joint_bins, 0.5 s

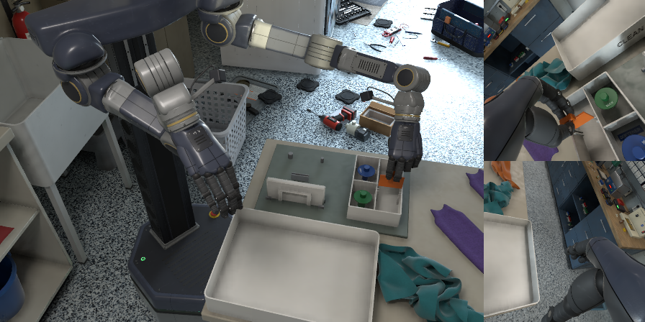R joints -19 81 24 79 -30 -115 -17, 588 -180 336, 0 0 -100, 100 0 0, 96, tips 15 -12 123, 21 106 124, 4 106 125, -13 107 122, -28 104 102. L joints 36 78 -61 40 90 -75 -57, 667 290 121, 3 0 -100, -60 80 -2, 7, tips 14 -34 124, 23 -56 125, 6 -56 126, -10 -43 55, -22 -42 51. Torso joints 588. Base. Camera 1114 -493 970, -59 42 -68, 62 78 -6

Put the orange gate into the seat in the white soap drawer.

128 128 128 128 128 128 128 255 128 128 128 128 128 128 128 128 128 128 128 128 128 128 128 116 134 130 102 132 118 115 0 128 128 128 128 128 128 128 128 128 128 128 128 128 128 128 128 128 128 128
